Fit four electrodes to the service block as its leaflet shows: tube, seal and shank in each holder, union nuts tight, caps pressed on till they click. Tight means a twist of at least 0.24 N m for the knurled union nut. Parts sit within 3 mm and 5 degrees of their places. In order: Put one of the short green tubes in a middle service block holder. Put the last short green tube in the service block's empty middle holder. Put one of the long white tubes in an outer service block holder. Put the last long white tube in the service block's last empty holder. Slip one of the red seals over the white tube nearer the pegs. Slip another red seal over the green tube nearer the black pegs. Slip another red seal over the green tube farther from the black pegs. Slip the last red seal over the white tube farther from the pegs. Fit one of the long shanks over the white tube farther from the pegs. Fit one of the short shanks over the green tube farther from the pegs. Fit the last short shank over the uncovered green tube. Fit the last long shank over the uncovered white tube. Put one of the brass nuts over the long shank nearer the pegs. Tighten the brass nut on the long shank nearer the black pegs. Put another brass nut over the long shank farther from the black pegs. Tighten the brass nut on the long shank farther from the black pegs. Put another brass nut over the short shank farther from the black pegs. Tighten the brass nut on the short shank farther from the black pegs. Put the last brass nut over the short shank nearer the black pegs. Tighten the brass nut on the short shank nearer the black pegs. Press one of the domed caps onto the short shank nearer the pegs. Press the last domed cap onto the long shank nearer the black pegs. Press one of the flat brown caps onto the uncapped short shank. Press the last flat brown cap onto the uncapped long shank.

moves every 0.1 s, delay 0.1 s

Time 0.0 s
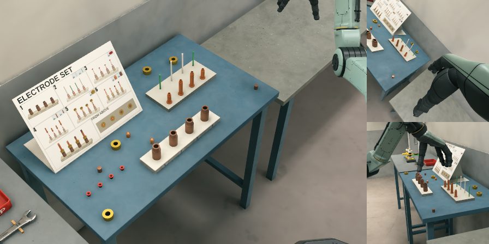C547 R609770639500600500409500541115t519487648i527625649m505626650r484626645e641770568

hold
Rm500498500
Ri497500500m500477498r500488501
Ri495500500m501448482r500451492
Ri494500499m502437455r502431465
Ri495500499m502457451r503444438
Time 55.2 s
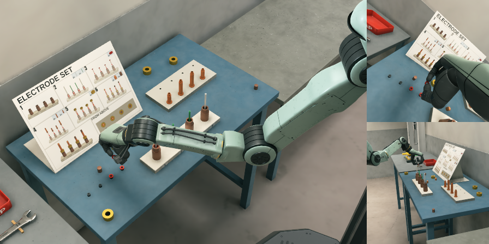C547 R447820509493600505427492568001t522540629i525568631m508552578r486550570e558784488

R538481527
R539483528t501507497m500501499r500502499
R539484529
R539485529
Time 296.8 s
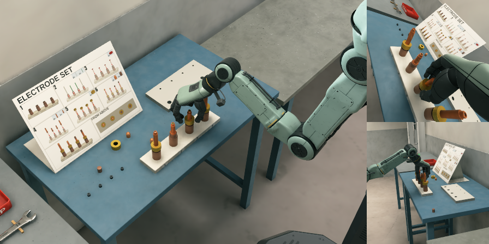C547 R507827556500600500400500505040t519526649i531586650m508586650r487548579e600799506

R500500500499461499500t500503500i500497500m500496500
R500500501499458499500t500505500i500495500m500495500
R500500500499465500500i500495500m500495500
R500499500499483500500t500504500i500495500m500495500
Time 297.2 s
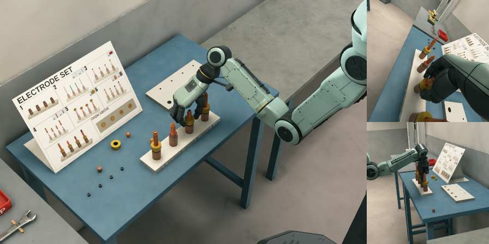C547 R507827557500600501415500448033t519529649i531582650m508582650r487548580e591794517

Rt500499500i500495500m500495500
Ri500499500m500494500
Rt500502499i499498499m500499499
R500500501500506500500t501508499i499496499m500497498r500500499
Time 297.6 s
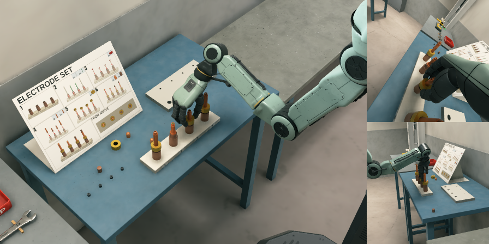C547 R507827556500600500419500441030t519529649i531579650m508577651r487548580e588792521

R500500501500521500500t501512498i499494499m499495498r500500496
R500500500500532500500t501510499m499496499
R501500499500534500500t500510498r500500496
R500500500501533500500t501511497i499494498m500496498r500500497
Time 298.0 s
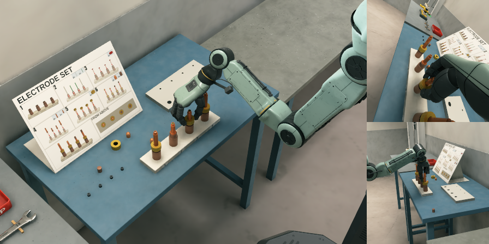C547 R507827557500600499404500472028t519531649i531579650m508577650r487548576e593795515

R500500500501532500500t502512497i499493498m500494498r500500497
R500500500501525501500t502513497r500501497
R500499499501512501500m500495498r500501497
R500499499500503500500t503513497r500501497
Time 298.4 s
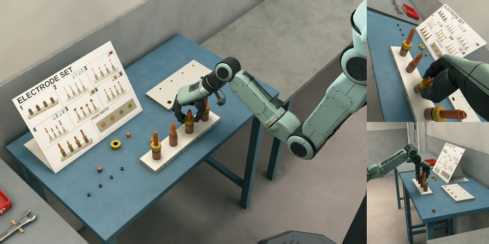C547 R507827557500600500401500513027t518531648i531578650m508577650r487549572e600799506

R499500500t503511498r500501497
Rt503510498i499495498m500496498
R500499500500503500500t503518496i499492498m500493498r499502499
R500499500500511500500t504528492i498487496m500488496
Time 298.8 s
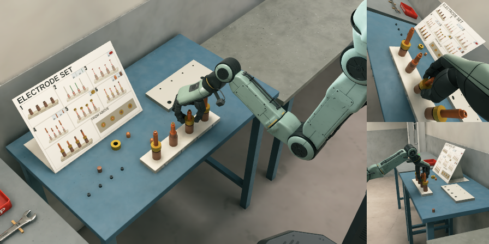C547 R507827557500600500401500515027t518531649i531578650m508577649r487550568e600799506

R499499500500516500500t505529491i498486496m499488495
R499500500501517500500t505530490i498485495m499487494
R499499500501518500500t505532489r500500499
R499499500500518500500i497485495
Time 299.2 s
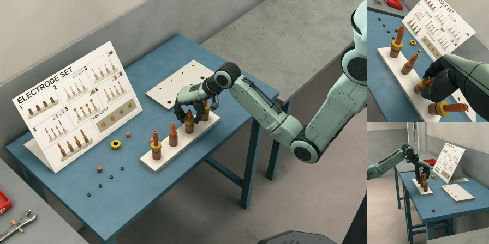C547 R507827557501600500407501537026t518532648i531577650m508576649r486552568e602799503

R498499500500518501500
R499499500501518500500
R499499500501514500500
R498499501500507500500
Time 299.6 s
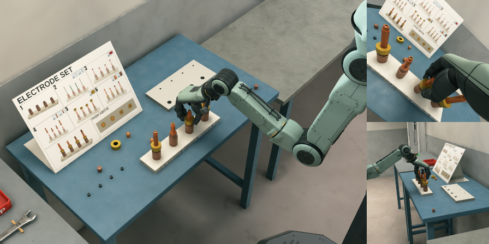C547 R507827557500600500420500560026t517532648i531577650m508576649r486552567e603800500

hold
Rt508532489
hold
R499499501501505500500
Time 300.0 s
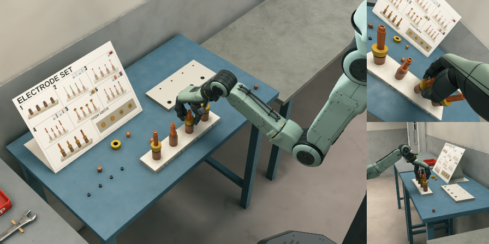C547 R507827557501600500422501563026t516532648i531577650m508576649r486552567e603800500

R499499500501514500500
R498499500500521500500
R498499501500523501500t509531489
R498499501500523500500
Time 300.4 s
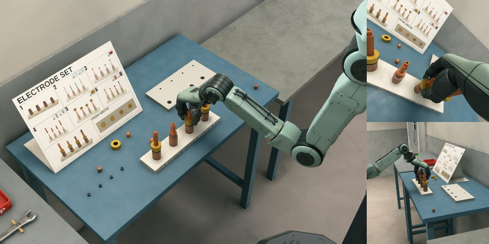C547 R507827557500600500439501579026t515532648i531577649m508576649r486552567e602800499

R498499501500523500500
R498499501501523500500
R498499501501523500500t512532490
R498499501500519500500
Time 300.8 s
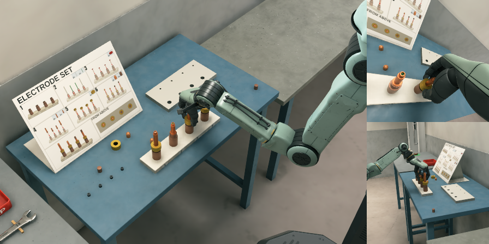C547 R507828557500600500469500595025t513532648i531576649m508576649r486552567e597799499

R498499501500510500500t515532489
hold
Rt517532489
hold
Rt510518496i498492498m500493498
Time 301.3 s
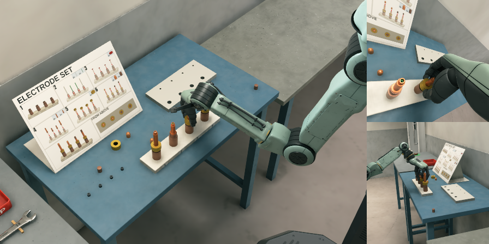C547 R508828557500600500480500598024t512532648i531576649m508576649r486552567e594798500

Rt501502500i500499500m500499500
Rt500499500i500501500m500501500
hold
Rt502500500i500501500m500501500
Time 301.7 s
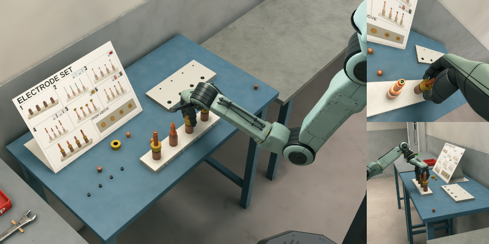C547 R507827557500600500481500598028t510529648i531577649m508577650r486552567e594798500

Ri500502500m500501500
Rt502497500i500505500m500505500
Rt506496500i500507500m500509500r500498505
Rt508497500m500507500r500499506
R500500500t506499500m500503500r500499506
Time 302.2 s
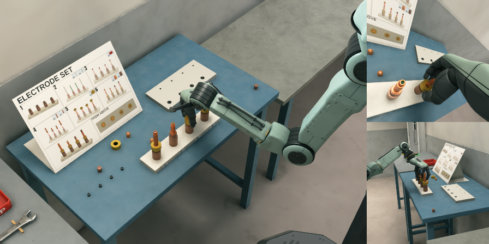C547 R507827557500600500481500598037t513526648i531582649m508583650r486551569e594798500

R500500500500494499500t503501500i500501500r501499506
R500500499500480499500r501499505
R501500499499469500500r500499504
R502500500499467501500
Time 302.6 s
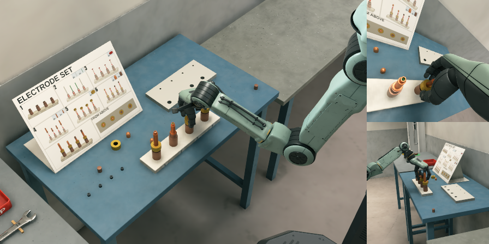C547 R507827557501600500467500595040t519526648i531585649m508586650r487549577e596799500

R501500500500468501500
R500500500500470501500r500500501
R500500500500470500500t500502500i500498500m500497500
R501500500500470500500t500503500i500496500m500496500
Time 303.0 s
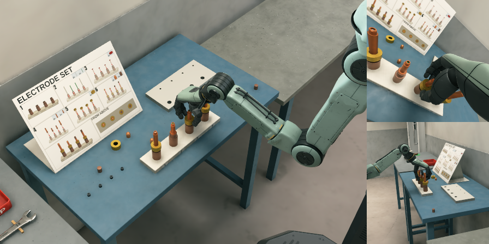C547 R507827557501600500427500568040t519526648i531585649m508586650r486549579e602800500

R501500500500476501500m500496500
R501500500499489501500t500503500i500496500m500496500
R500500500t500498500i500497500m500496500
R499500500500500500500i500496500m500496500
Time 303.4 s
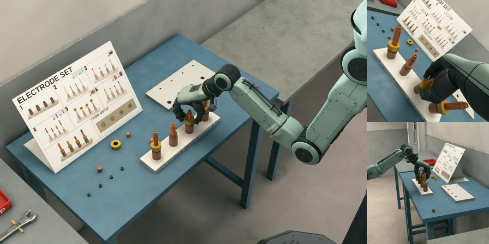C547 R507827556500600500408500540033t520528648i531581649m508581650r486549580e603800502

Ri500496500m500496500
Ri500496500m500496500
R501500500500501500500i500501500m500495500
R501500500500507500500t500503500i499499499m500499499
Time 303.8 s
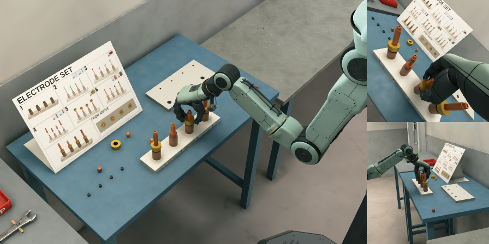C547 R507827557500600500408500540031t519526648i531577650m508576650r486549580e602800502

R501500499500514500500t501513498i499494498m500495497r500500498
R501500499500517500500t502524495i498489497m500490495r500500496
R500500500500518500500t504529492i498485496m499485494
R500500500500518500500r500500497
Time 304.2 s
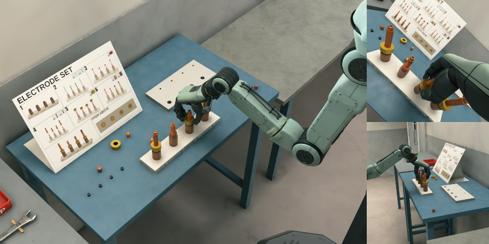C547 R507827556500600500417500555027t517530648i531576649m508576649r486549578e603800501

R501500500500519500500t508530491i498485495m499483493r500500497
R501500500500519500500r500500497
R500500500500517500500t511529491r500501497
R500500500500511499500t513529491r500501497
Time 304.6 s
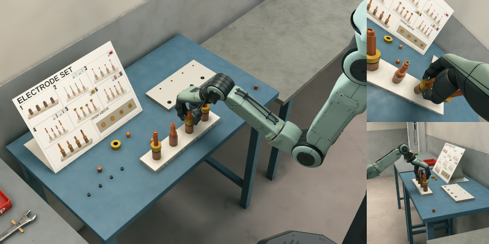C547 R507827557500600500435500576025t513531648i532574649m508575649r486549573e602800499

hold
R500500500500502500500t515529491i496485495r500501497
hold
Rt516530491r500501498
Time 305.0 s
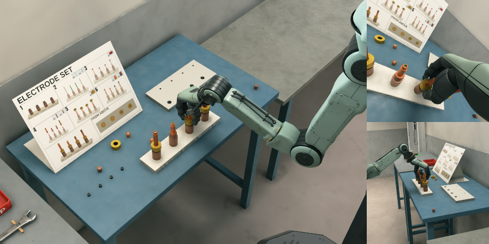C547 R507827557500600500443500582025t512531647i532574649m508575649r486550570e601800499

R500500500500502499500
R500500500500510499500t517530491r500501499
R500500499500519500500
R499500499500522500500
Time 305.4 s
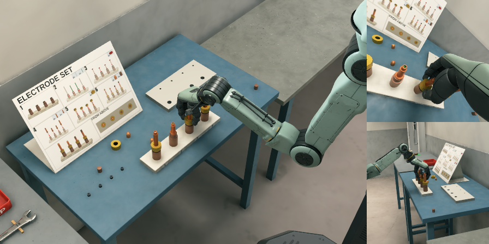C547 R507827557500600500448500585025t513531648i532575649m508575649r486551568e600800499

R500500500500523500500
R501500500500524500500
R500500500500524499500
R501500500500524499500t514531490
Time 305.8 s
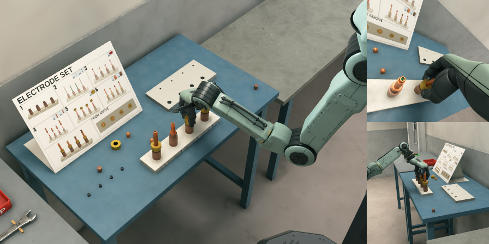C547 R507827556499600500479500598025t517530648i532573649m508576650r486552568e594798500

R501500500500523499500
R502500500500516499500t512530490m499481492
Rt502525491m499480491
Rt491520493i498491497m499483494
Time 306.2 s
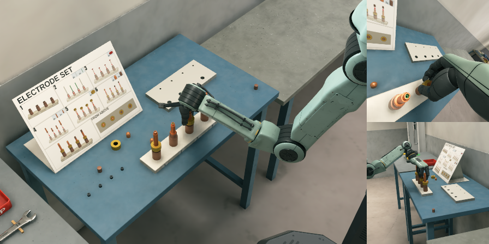C547 R506827557500600501508499600014t533539646i530569648m508577650r486552568e587796501

hold
Rt490513495i499493497m499485494
Rt489507497i499498498m499489495r500499502
Rt488493502i500509501m500500498r500497507
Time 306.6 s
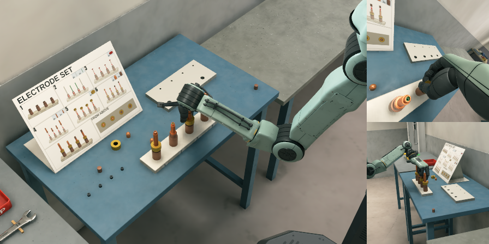C547 R506827557500600501510499600007t535545645i530568648m508576650r486552568e586796501

Rt486483504i501516502m500508500r500498508
R506500497t486482504i501516502m500509500r500499507
Rt487486502m500508500r500499506
Rt491493500m500503500
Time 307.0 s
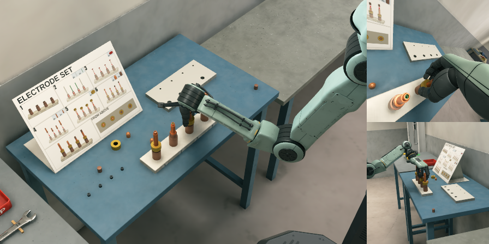C547 R507827556500600500510499599035t524529649i531583650m508583650r486549576e586796501

Rt498500500r500500502
R499499500m500499500
R500492500t502503500
R500483500
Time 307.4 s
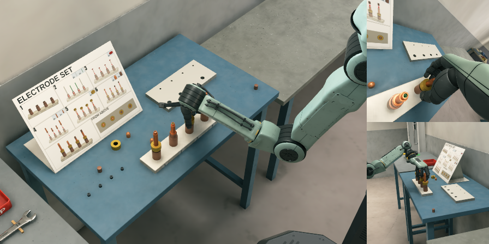C547 R507827557500600500510500600042t518525649i531586650m508586650r486548580e587796501

R500471500t501501500
R499463500t501499500i500501500m500502500
R496464499t501496500i500503500m500504500
R492470498500498500500
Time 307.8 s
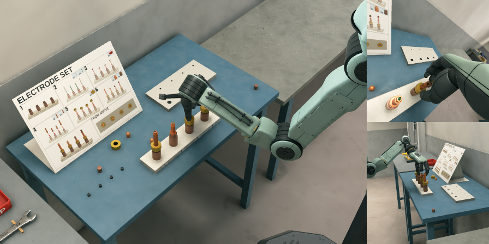C547 R507815557500600500510500600041t519526649i531586650m508586650r486548580e583794502

R483481496500496500500
R475491495499495499500
R466501493499492499500
R459508492500490500500
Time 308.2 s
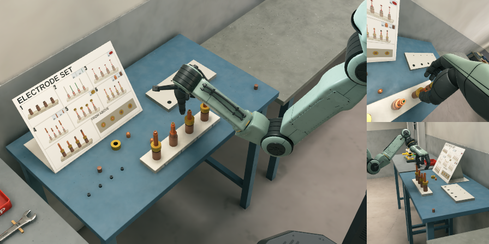C547 R500806555500600500504500600048t520522649i531589650m508590650r486548580e575791503

R455514490500488501500
R454517490500486501500
R454520490500485501500
R453521490500485501500
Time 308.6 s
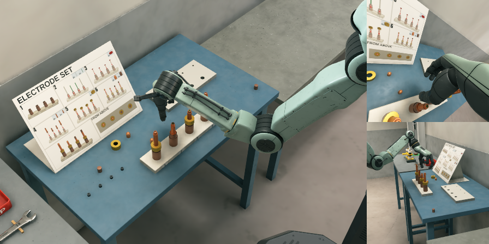C547 R481812551501600500486500599048t520522649i531589650m508590650r486548580e566786503

R453522490500485502500
R454522490500486502500
R456523490500487502500
R458522490500488502500
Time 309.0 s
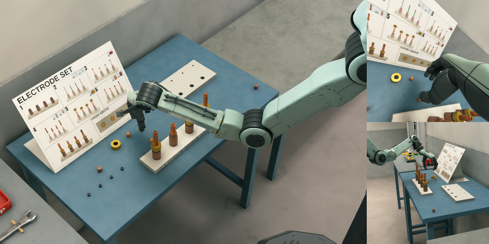C547 R460821546502600500465501594048t520522649i531589650m508590650r486548580e557780503

R463522491500490502500
R468520493500492502500
R478517496500494502500
R487512498500496502500
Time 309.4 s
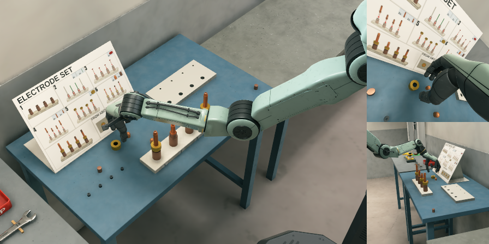C547 R444831542502600500451501587048t520522649i531589650m508590650r486548580e546771503

R495508499
hold
hold
R500500500
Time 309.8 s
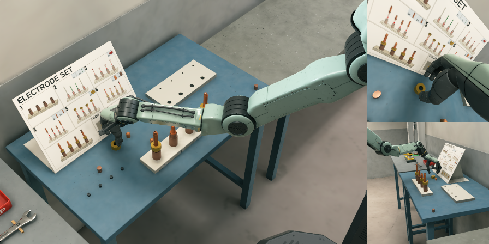C547 R440835541501600500448500585048t520522649i531589650m508590650r486548580e544768503

Rt500503500i500499500m500499500
R500505500t500506500i500496500m500496500
R500512500t500506500i500495500m500495500
R501517499t500505500i500495500m500495500
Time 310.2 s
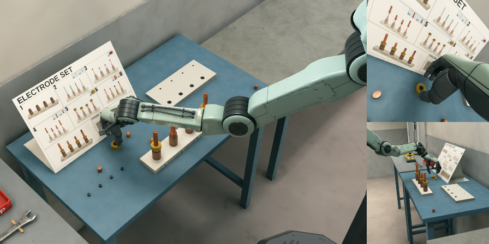C547 R440835541500600500448500585044t520525649i531588650m508588650r486548580e544768503

R501519499t500505500i500495500m500496500
R501517499t500504500i500495500m500496500
R500511500t499500500i500495500m500496500
R500506500i499500500m500495500
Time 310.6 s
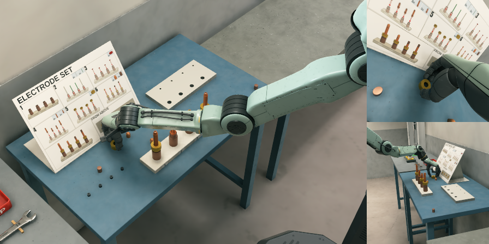C547 R440843541500600500448500585031t520531649i531581650m508582650r486548580e543767503

Rt500506498i499498499m500499499r500500499
Rt501515497i499495499m500497499r500500497
Rt502517496i499493498m500496498r500500496
Rt501513497r500500496
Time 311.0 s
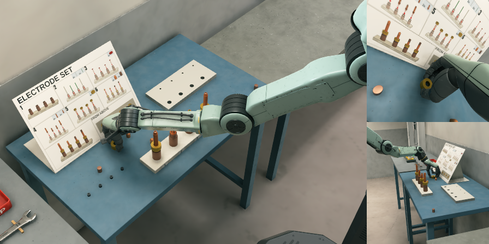C547 R440845541500600500448500585029t519532648i530580650m508581649r486549578e542766503

Rt501513497m500494498r500500497
R500499501t501514497i499493498r500500497
R500494501m500494498r500501497
R501487500500499500500t502515496i499492498r500501497
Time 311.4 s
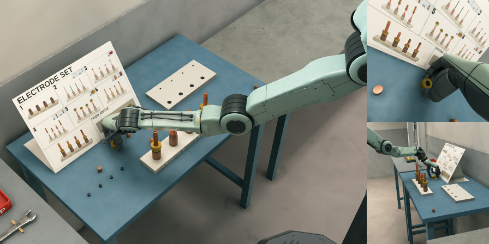C547 R440845541500600500448500585028t519533648i530579650m508581649r486549574e542766503

R504481500500495500500m500493498r500501497
R507478500500491500500r500501497
R511477500500488500500t502516496i499491498r500501497
R516477500500486500500t503518495i499490498m499491497r500501498
